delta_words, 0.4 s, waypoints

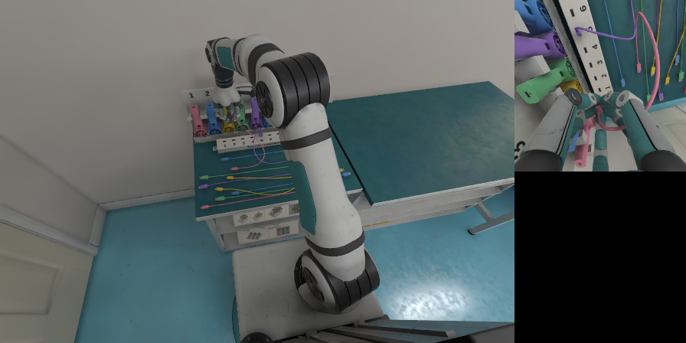R -107 582 653, 2 100 -1, -87 1 -49, 9, tips 0 -14 145, 10 -4 143, 6 8 143, -7 11 145, -11 -3 144. Base. Head -10 56. Camera 756, 0 83 56, 100 0 0

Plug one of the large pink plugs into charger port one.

R left 42 down 87 away 3 tipaway 1 close 9t500519489i479507484m487482485r515478481l522507483 B500500500
